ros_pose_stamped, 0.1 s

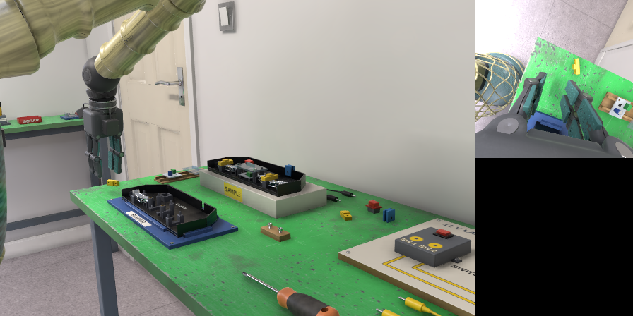R 459 317 71, -1 16 -99, 99 13 1, 38. Camera 107 -867 350, 52 83 -22, 84 -54 -4
pose: {position: {x: 0.4590, y: 0.3172, z: 0.0714}, orientation: {x: -0.659, y: -0.748, z: -0.056, w: 0.057}}
gripper: {position: 0.0380}

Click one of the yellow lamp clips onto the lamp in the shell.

pose: {position: {x: 0.4632, y: 0.3291, z: 0.0733}, orientation: {x: -0.728, y: -0.661, z: -0.138, w: 0.118}}
